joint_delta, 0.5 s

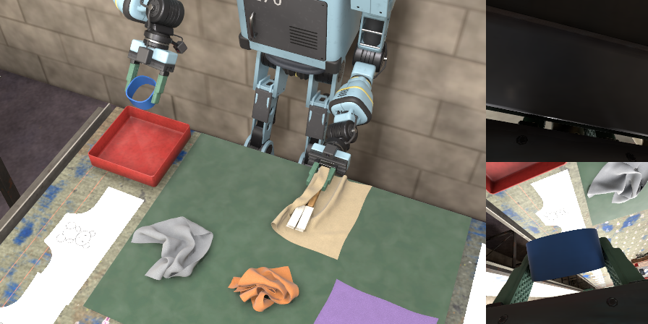R joints 100 37 -83 103 56 -84 -108, 571 -172 1149, 63 -5 -77, 10 99 1, 73. L joints -10 -3 4 103 -38 7 -145, 442 261 869, 100 1 0, -1 100 0, 34. Torso joints 513. Base. Camera 1444 575 2158, -58 -31 -75, -44 90 -3

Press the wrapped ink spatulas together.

R500500500500500500500495 L500500500500500500500497 B500500500
